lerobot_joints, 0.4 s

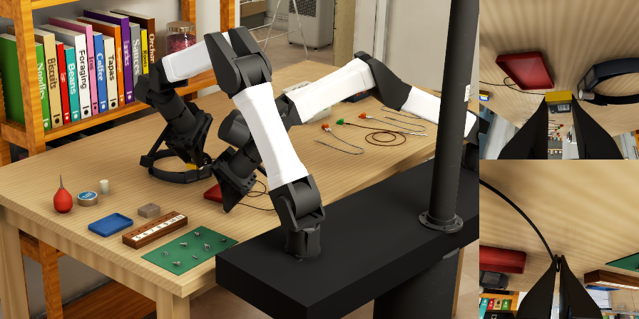R joints 65 63 49 34 110 29, 355 231 18, 53 32 -78, -49 87 2, 5. L joints 1 35 81 59 54 -73, 486 227 85, 6 -59 -81, 97 22 -9, 29. Camera -858 1288 830, 68 -61 -40, -67 -74 0
{"right_j1.pos": 64.6, "right_j2.pos": 63.5, "right_j3.pos": 48.8, "right_j4.pos": 34.4, "right_j5.pos": 110.4, "right_j6.pos": 29.4, "right_grip.pos": 6, "left_j1.pos": 1.0, "left_j2.pos": 35.5, "left_j3.pos": 80.6, "left_j4.pos": 59.1, "left_j5.pos": 54.0, "left_j6.pos": -73.3, "left_grip.pos": 38}

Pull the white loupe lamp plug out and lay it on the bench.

{"right_j1.pos": 64.6, "right_j2.pos": 63.9, "right_j3.pos": 48.8, "right_j4.pos": 34.3, "right_j5.pos": 110.4, "right_j6.pos": 29.5, "right_grip.pos": 29, "left_j1.pos": 1.0, "left_j2.pos": 35.5, "left_j3.pos": 80.5, "left_j4.pos": 59.1, "left_j5.pos": 54.0, "left_j6.pos": -73.4, "left_grip.pos": 32}
